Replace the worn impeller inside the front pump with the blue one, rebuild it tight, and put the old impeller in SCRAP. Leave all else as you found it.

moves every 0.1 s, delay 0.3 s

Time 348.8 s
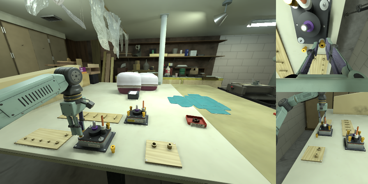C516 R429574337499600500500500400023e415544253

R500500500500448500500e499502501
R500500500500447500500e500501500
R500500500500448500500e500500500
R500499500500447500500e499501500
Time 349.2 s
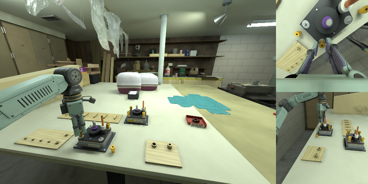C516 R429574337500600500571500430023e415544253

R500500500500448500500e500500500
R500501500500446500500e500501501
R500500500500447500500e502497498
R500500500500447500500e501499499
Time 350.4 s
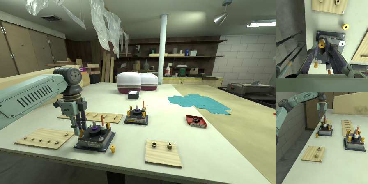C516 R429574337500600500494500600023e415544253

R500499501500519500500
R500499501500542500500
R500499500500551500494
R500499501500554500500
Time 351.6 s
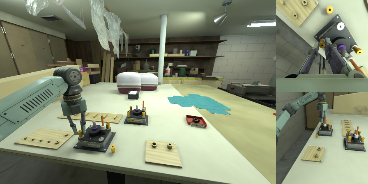C516 R429574336500600500583501556017e411554258

R501500501500553499500e500500500
R501500501500553499500e500500500
R501500501500553500500e500501500
R501499501500554500500e501499500
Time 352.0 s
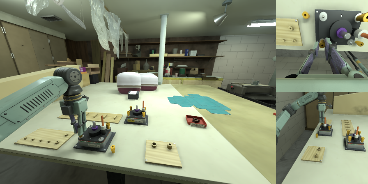C516 R429574337499600500598501479017e411554259

R501500501500553500500e500500500
R501500500500554500500e500500500
R501500500500553499500e500500500
R501500500500553499500e500500500
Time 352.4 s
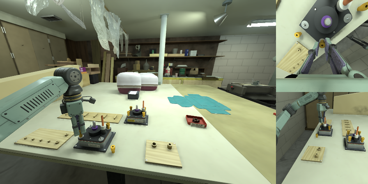C516 R429574337499600500552500415017e411554259

R501500500500553500500e500500501
R501500500500552500500e500500501
R501500500500552500500e500500500
R501500500500553500500e500500499
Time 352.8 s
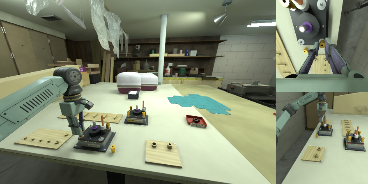C516 R429574337500600500473500404017e411554258

R500500500500554500500e500500500
R500499500500549500500e500500500
R500499500500530500500
hold
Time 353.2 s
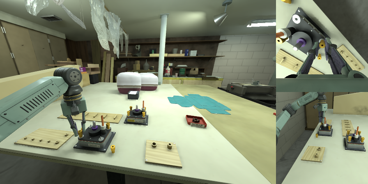C516 R429574337500600500412500452017e411554258

hold
R500499500500500500500
R500499500500500500510
R500499500500499500506
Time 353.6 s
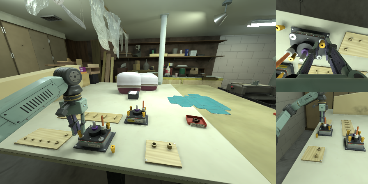C516 R429574337500600500400500498017e410555259

R500500500500494500500
R500501500500475500500
R500500500500456500500e506483491
R500499500500448500500
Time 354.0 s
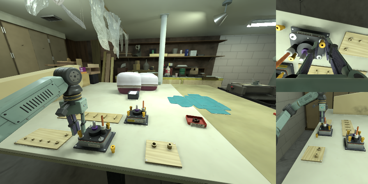C516 R429574337500600500400500497024e410555259

R499500500500446500500
R499500500500446500500
R500500500500447500500e505491495
R500500500500446500500e503496497
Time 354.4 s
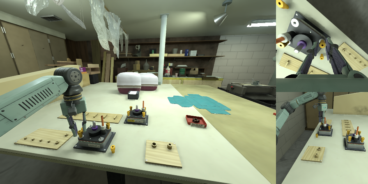C516 R429574337500600500417500445024e412549256

R500500500500446500500e500500499
R500500500500446500500e499501500
R500500500500446500500e500499499
R500500500500446500500e499502500
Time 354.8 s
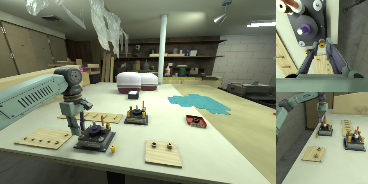C516 R429574337500600500484500401024e415544253

R500500500500446500500e500500499
R500500500500446500500e500500499
R500499500500446500500e499502500
R500500500500445500500e500500499
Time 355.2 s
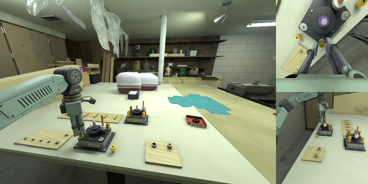C516 R429574337500600500561500421024e415545253

R500500500500446500500e500501500
R500500500500446501500e500500500
R500500500500447500500e500500500
R500500500500446500500e499501500
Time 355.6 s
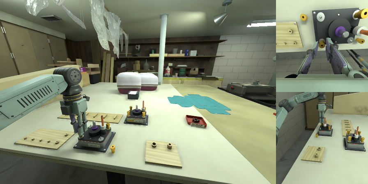C516 R429574337500600500600500490024e415545253

R500500500500445500500e501499499
R501500500500446500500e500501501
R500500500500445500500e502497499
R500500500500445500500e501498499
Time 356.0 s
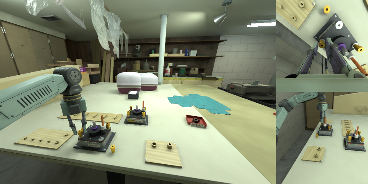C516 R429574337500600500575500567024e415545253

R500500500500447500500e498503501
R500500500500446500500e499501501
R500500500500446500500
R500500500500446500500e504493497
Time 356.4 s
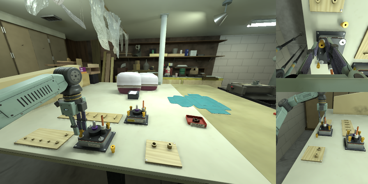C516 R429574337500600500502500600024e415544253

R500500500500449500490e503496498
R500500500500467500500
R500499500500486500500
R500499500
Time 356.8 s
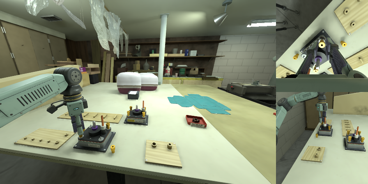C516 R429574337500600500428500570024e416542252

hold
R500499500500500500494
hold
R500499500500504500490
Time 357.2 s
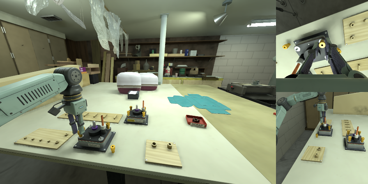C516 R429574337500600500410500544018e417541251

R500499500500522500500
R500499500500541500500
R500499500500550500500
R500499500500551500500e489521510
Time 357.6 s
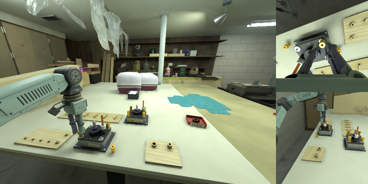C516 R429574337500600500411500546017e417541251

R500499500500552500500
R499499500500552500500
R499499500500551500500e498506503
R499499501500552500500
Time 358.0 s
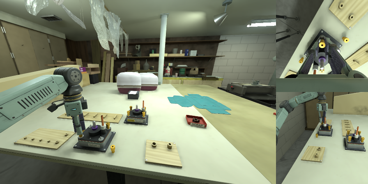C516 R429574336500600500461500592017e413548255

R499499501500551500500e501499500
R499499501500550500500
R500499501500542500500e501498500
R500499501500536500500e502494498
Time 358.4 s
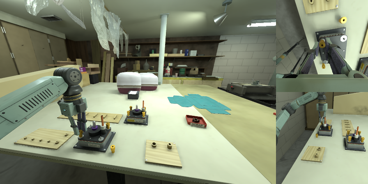C516 R429574336500600500538500592017e411553258

R500499501500532500500
R500499501500531500500
R500499501500532500500e498506504
R500499501500532500500e500502502
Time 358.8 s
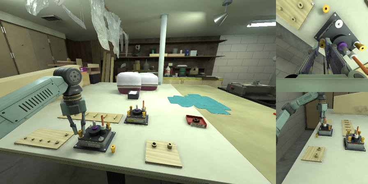C516 R429574336500600500587500549017e411552257

R500499501500532500500e500500501
R500499501500531500500e500500500
R500499501500531500500e501499500
R501499501500531500500e501499500
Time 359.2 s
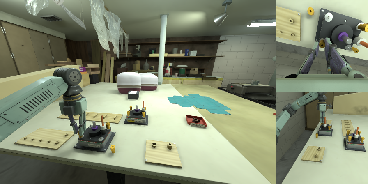C516 R429574336500600500600500503017e410555258

R501499501500531500500e500499500
R501499501500530499500e500499500
R501499501500523499500
R501499501500515500500
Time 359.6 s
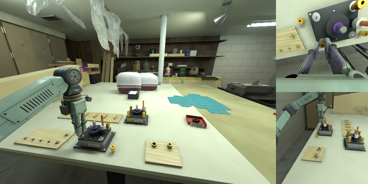C516 R429574336499600500591500458017e411554258

R501499501501511500500e501498499
R501499501501511500500
R501499501500511500500
R501499501500511500500e500499500
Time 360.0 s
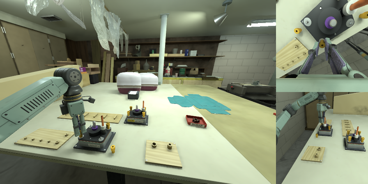C516 R429575337500600499571500429017e410555259

R501499500500511500500
R501499500500511500500
R501499500500511499500e501499499
R501499500500511499500
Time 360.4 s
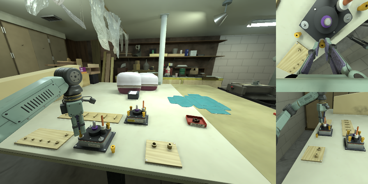C516 R429575337499600500558500419017e411555259

R500499500500511500500
R501499500500511500500e500499500
R501499500500511500500
R500499500500511500500
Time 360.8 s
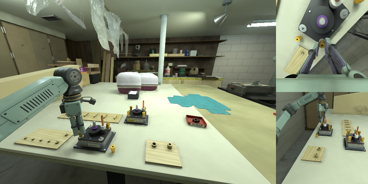C516 R429574337500600500545500411017e411554259

R500499500500511500500e500500500
R500499500500511500500
R500500500500498500500
hold
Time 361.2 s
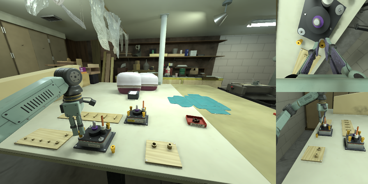C516 R429575337500600500530500405017e410555259

R500500500500497500500
hold
hold
R500500500500513500500e500501500
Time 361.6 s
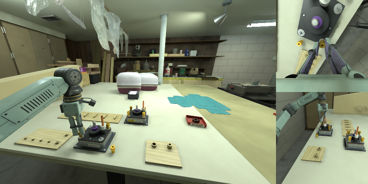C516 R429575337500600500527500404017e411555259

R501500500500526499500e500501500
R501500500500532499500e500500500
R501500500500532500500e500500500
R501499500500532500500e500500500
R501499500500533500500e500500500
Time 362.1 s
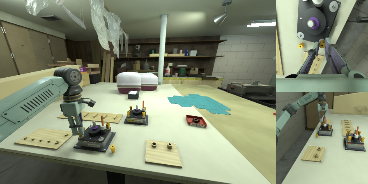C516 R429574337500600500509500400017e411555259

R501499500500532500500e500500500
R500499500500530500500e500501500
R500499501500519500500
hold
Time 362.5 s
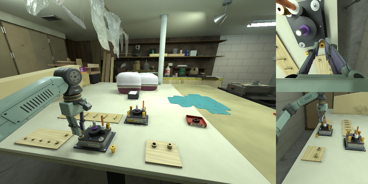C516 R429575337500600500462500407018e411554258

hold
R500499501501501500510
R500499500501501500505e501495497
Re502492495
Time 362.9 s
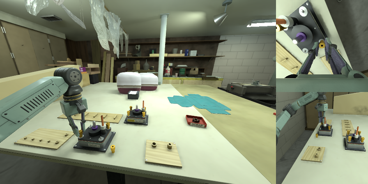C516 R429574336500600499438499422018e411555259

hold
hold
hold
R500492500
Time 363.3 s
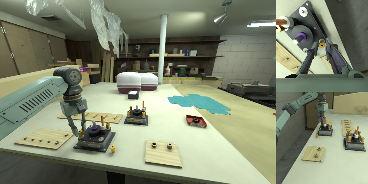C516 R429574336500600500437500422023e411553257

R500484501500499500506
R499485503500494500500
R497491505500488500500
R497496505500481500500
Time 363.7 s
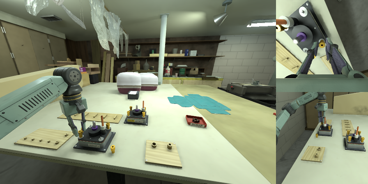C516 R429573336500600500437500422023e411552257

R497499505500474500500
R496501507500466500500
R495502510500459500500e509486500
R494502511500454500500
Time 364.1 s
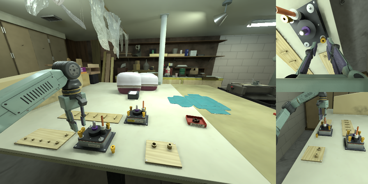C516 R428569338500600500452500412029e414549259

R494502512500453500500
R494504512500453500500e503500510
R494505512500454500500e501502509
R493506511500452500500e501503509
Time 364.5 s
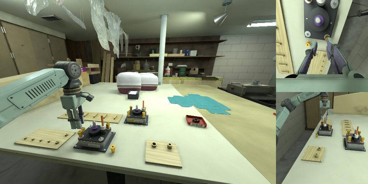C516 R426569342500600500510500400029e417543260

R495505510500453501500e501503508
R495506509500452501500e502500506
R495506509500452501500e500504507
R495507509501452500500e499505507
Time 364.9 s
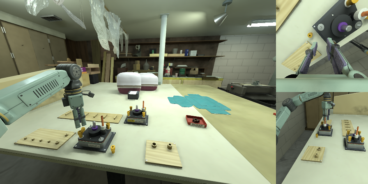C516 R423571347501600500573499432029e419543264

R495508509501453500500
R495508509500452500500e501503507
R496508509500452500500e500506509
R495509510500453500500
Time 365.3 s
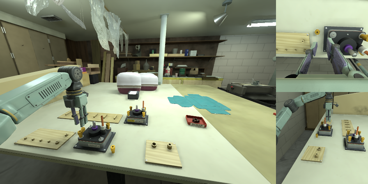C516 R421574351500600500600500497029e419545267

R495508509500454500500e501502507
R497505507500463500500e498507507
R497505505500473500500
R498503503500486501500
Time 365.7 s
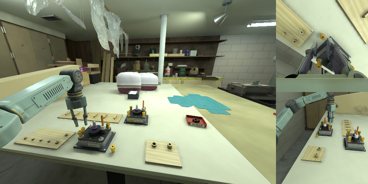C516 R419577356500600500576500565029e420545270

R500500501500496501500
hold
hold
hold
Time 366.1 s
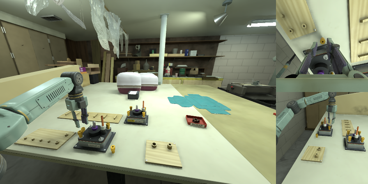C516 R417580358500600500544500590029e420547272

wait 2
R500505500
R499511501
R499513501
R499512500
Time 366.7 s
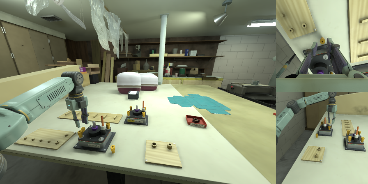C516 R418580358500600500543500590029e420547272

R500510500
R500508500
hold
R499501500
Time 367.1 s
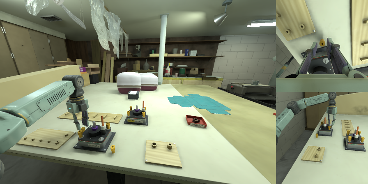C516 R417584358500600500544500590029e418549272

R499500500500500500485
hold
hold
hold
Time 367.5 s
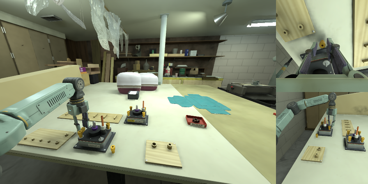C516 R417587358500600500544500590029e417550271

hold
hold
R501500500500500500494
hold
